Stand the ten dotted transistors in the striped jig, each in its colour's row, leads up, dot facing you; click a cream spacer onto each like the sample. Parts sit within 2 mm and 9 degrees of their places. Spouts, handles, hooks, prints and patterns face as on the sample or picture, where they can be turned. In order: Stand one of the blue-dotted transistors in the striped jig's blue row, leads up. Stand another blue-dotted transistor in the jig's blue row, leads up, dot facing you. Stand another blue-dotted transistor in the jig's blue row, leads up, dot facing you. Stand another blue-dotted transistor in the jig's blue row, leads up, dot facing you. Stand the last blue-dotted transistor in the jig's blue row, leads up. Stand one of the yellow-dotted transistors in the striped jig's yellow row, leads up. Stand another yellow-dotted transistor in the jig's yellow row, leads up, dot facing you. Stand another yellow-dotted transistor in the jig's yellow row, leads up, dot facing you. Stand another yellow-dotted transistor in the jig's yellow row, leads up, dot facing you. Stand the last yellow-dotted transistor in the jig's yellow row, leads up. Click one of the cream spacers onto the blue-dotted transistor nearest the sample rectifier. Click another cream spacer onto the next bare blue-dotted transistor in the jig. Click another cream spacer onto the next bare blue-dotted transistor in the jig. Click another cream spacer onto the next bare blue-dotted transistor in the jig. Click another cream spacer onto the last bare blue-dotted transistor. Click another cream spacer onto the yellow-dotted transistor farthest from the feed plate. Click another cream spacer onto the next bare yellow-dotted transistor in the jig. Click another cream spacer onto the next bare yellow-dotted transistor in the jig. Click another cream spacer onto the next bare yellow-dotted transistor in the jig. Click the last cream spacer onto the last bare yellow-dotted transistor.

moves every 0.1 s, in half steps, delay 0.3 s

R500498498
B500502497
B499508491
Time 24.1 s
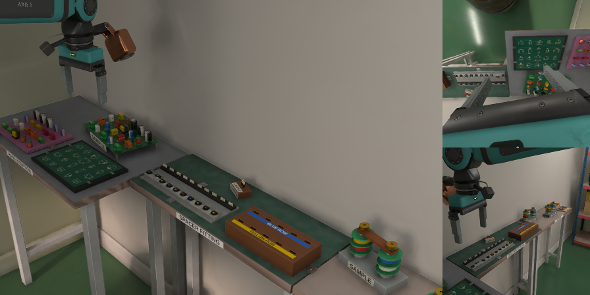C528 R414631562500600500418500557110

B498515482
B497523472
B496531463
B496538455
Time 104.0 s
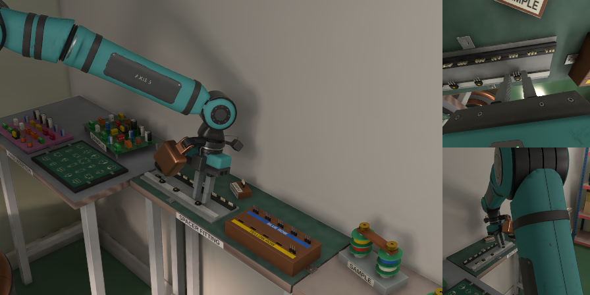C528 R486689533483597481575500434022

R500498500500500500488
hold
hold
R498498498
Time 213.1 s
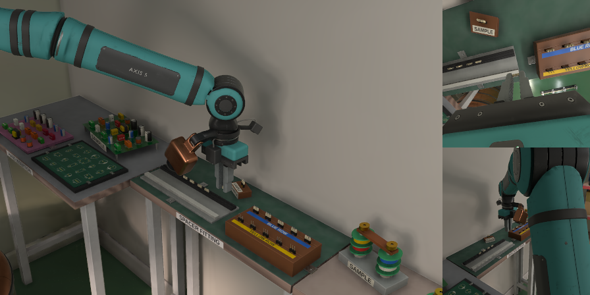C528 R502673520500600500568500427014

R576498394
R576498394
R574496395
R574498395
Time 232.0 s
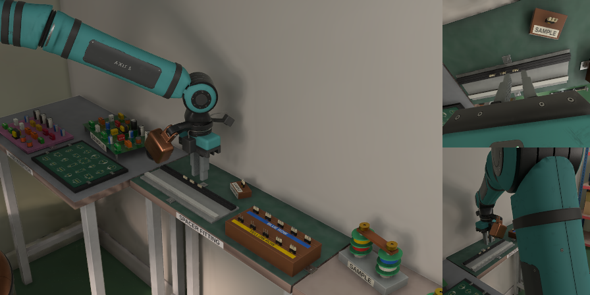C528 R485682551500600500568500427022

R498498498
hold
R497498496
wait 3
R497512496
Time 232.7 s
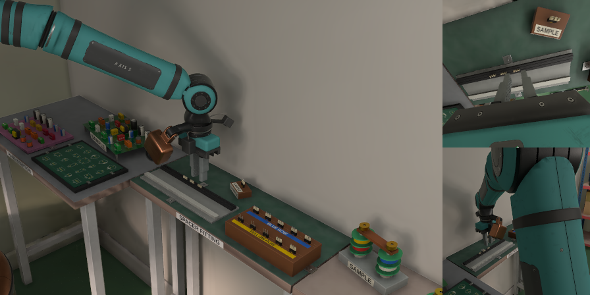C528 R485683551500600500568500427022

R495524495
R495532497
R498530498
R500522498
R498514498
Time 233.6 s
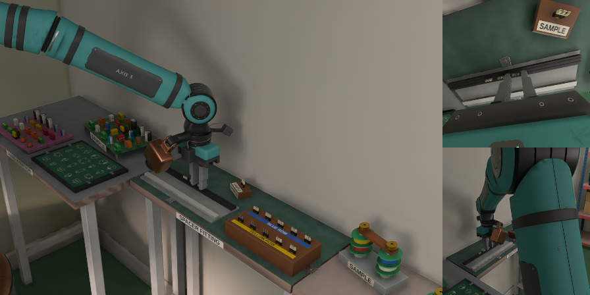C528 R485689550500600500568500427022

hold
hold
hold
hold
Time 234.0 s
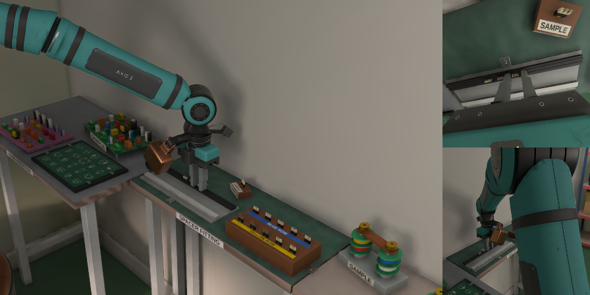C528 R484689550500600500568500427021

hold
R498486498
R499474496
R507452484
R519438468
R532434443
R545438423
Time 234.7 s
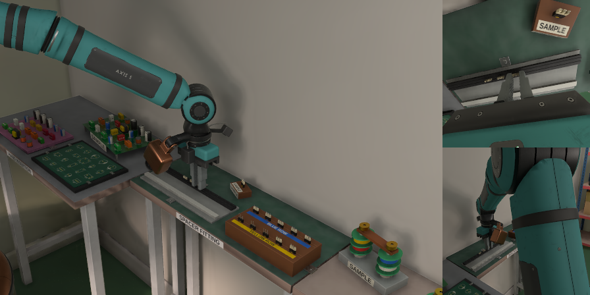C528 R484688550501600500568499427014

R554450407
R560462397
R564472393500500500500
R563482391
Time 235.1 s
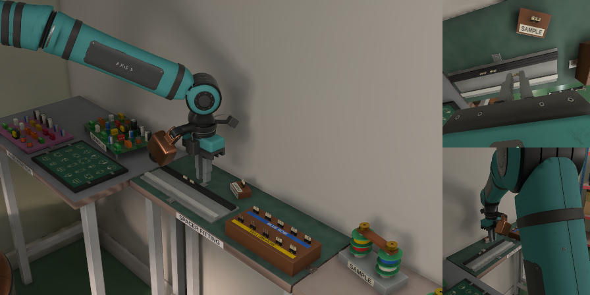C528 R489679543501600500568499427014

R565488390
R565494390
R565496390
R566498392
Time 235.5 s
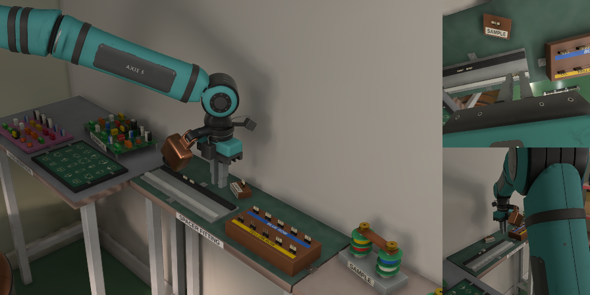C528 R499674527500600500568500427014

R563498391
R564500393
R557502402
R550506418
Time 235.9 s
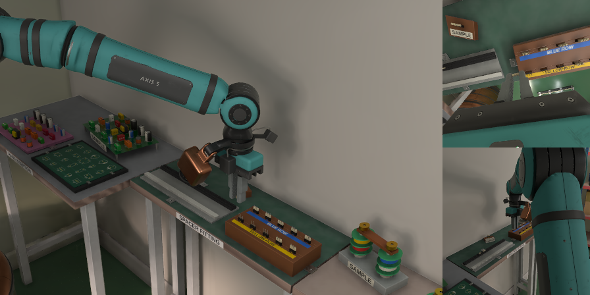C528 R510673510500600500568500427014

R536512441
R521512461
R511510480
hold
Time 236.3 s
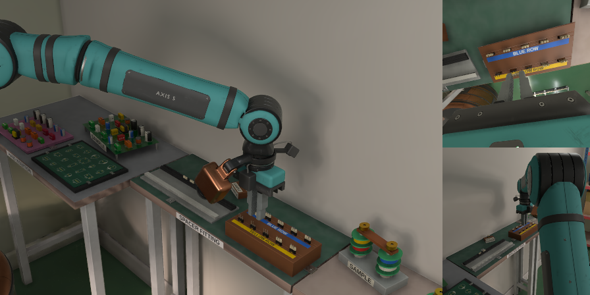C528 R520674494500600500568500427014

hold
hold
hold
hold
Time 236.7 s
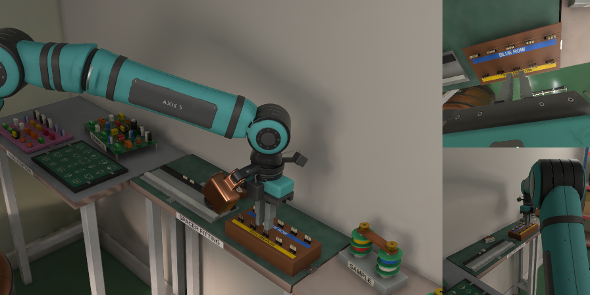C528 R523676489500600500568500427014

hold
R498496502
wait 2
R498500502
R498504502500498500500
R499508504
R498508502
R498506502
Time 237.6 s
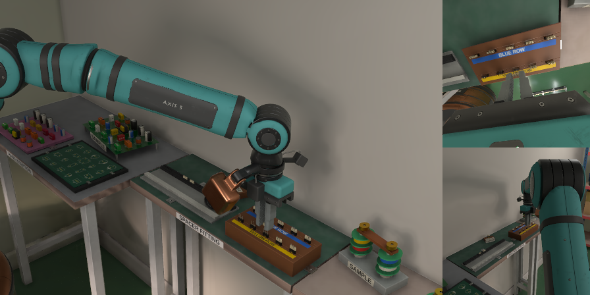C528 R523676489500600500568500427014

R498504498
R496504499
R498504498
R500506502
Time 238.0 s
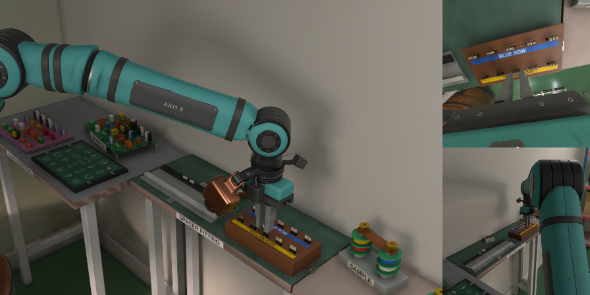C528 R523678489500600500569500427014

R503508504
R503508506
R501510504
R500512502
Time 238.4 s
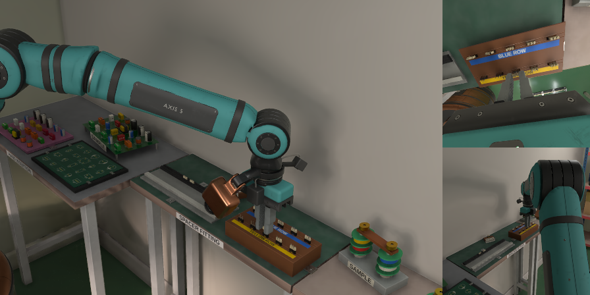C528 R523679489500600500569500427014

R500514502
hold
R498510502
hold
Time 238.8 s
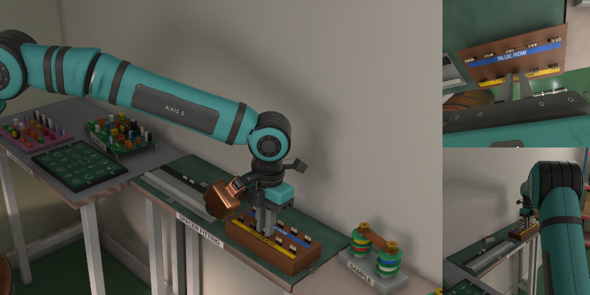C528 R523681489500600500569500427014

hold
R498500500498500502500
R498492500497500505500
R498494500
R498498500
hold
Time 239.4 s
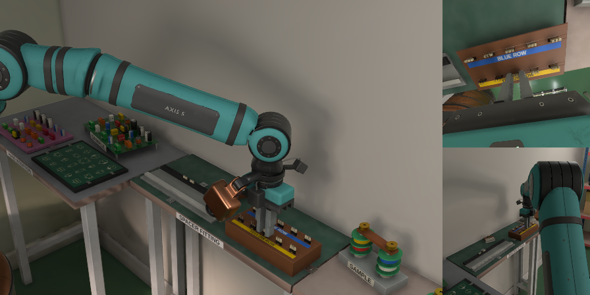C528 R523681489500600499569500427014

hold
hold
R498500502500500500510
R498500502500500500508
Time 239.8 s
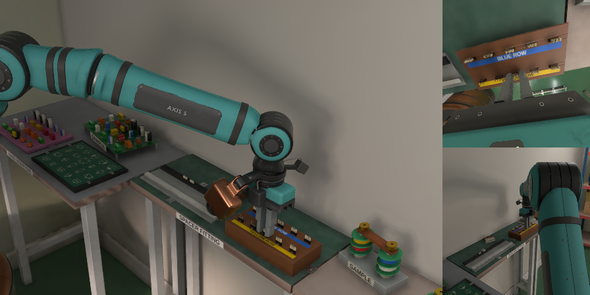C528 R523681489498600498569500427014

hold
R498496500
R498490500
R498480500
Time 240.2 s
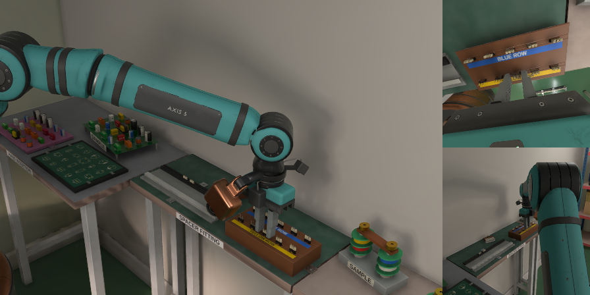C528 R523681489498600498569500427022

R494462503
R490442512
R478438533
R458454561
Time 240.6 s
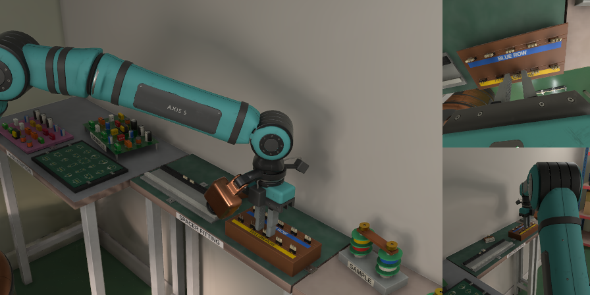C528 R523680489498600498569500427022

R443474586
R433486600502500498500
R430494606
R429496609
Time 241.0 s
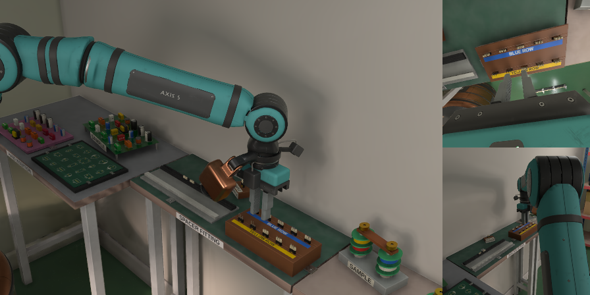C528 R519672495499600498569500427022

R428498607
R428498607
R428500607
R428502607
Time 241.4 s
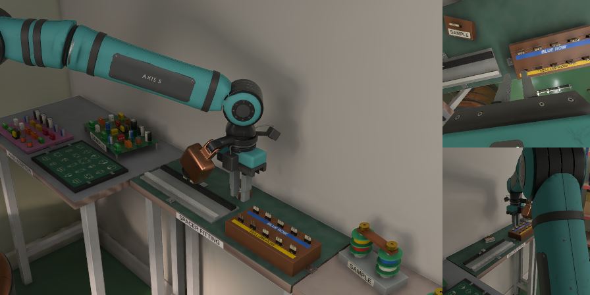C528 R508671512500600499569499427022

R428506607
R428510607502500500500
R428516605
R430524604
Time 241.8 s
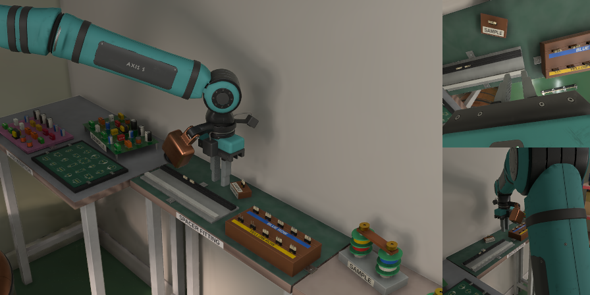C528 R497672529500600499569499427022

R436530595
R444538582502500500500
R458538559
R472534538
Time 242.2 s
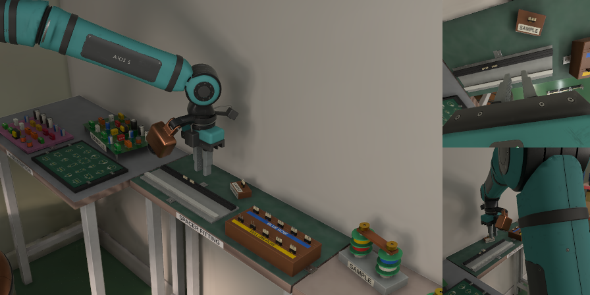C528 R486675546500600499568499427022

R485524519
hold
hold
hold
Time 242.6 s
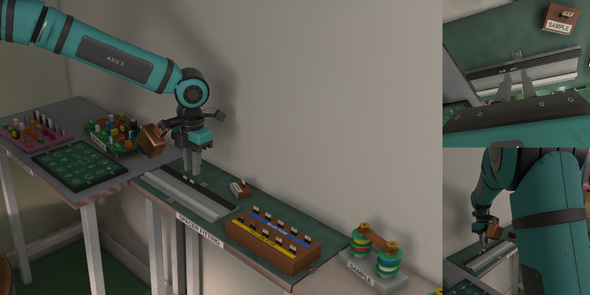C528 R480681555500600499568499427022

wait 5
R499496496
hold
hold
hold
hold
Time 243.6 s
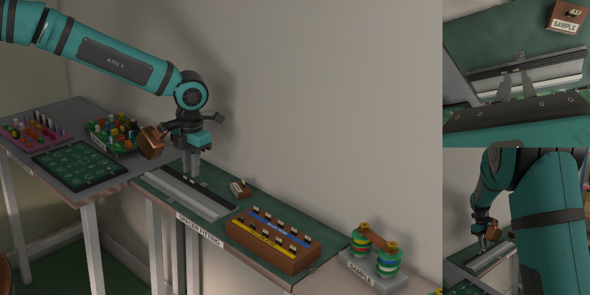C528 R479682556500600500568500427022

R498512500500502500500
R498526500
R498534500
R498532498
R498522498
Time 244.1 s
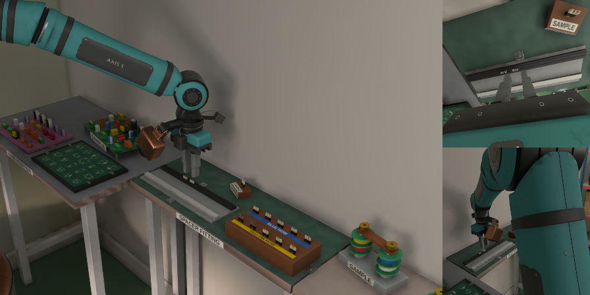C528 R479683556500600500568500427022

R498516498
hold
hold
hold
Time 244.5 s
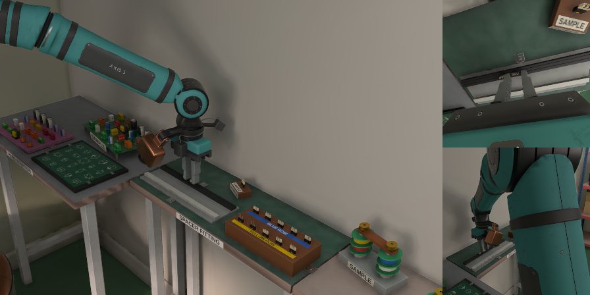C528 R479688556500600500568500426022

R498498498500500500486
hold
hold
hold
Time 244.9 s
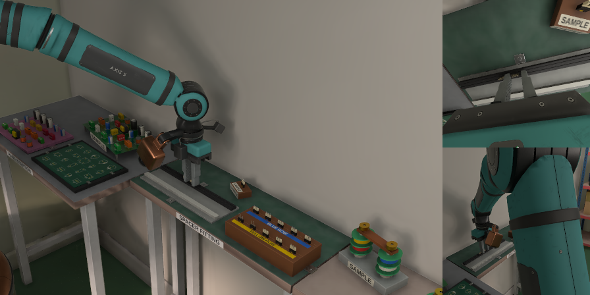C528 R479689556500600500568500426022

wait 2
R500486498
R501474496
R509454482
R518442466
R532438441
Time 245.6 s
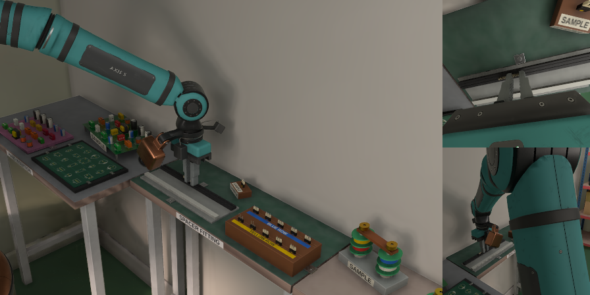C528 R479689556500600500568500426014

R545442423
R552454407
R557462402
R558472398
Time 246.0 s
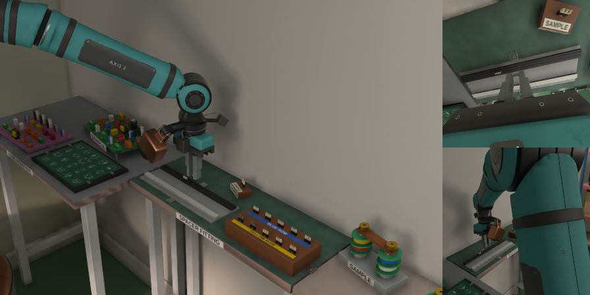C528 R482682552500600500568500427014

R560478395
R560484395
R560490395
R560494395
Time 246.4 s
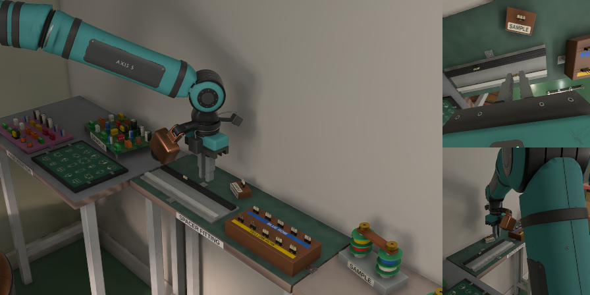C528 R491675537500600500568500426014

R560496395
R560498395
R560498395
R554502407
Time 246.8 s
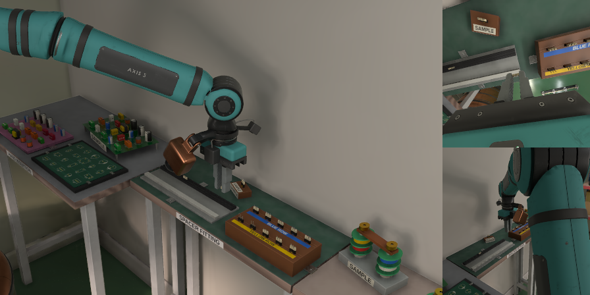C528 R501674521500600500568500427014

R548508418
R534512441
R521514460
R511508480
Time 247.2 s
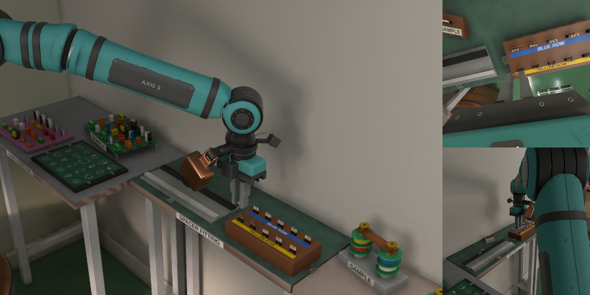C528 R511674504500600500568500427014

hold
hold
hold
hold
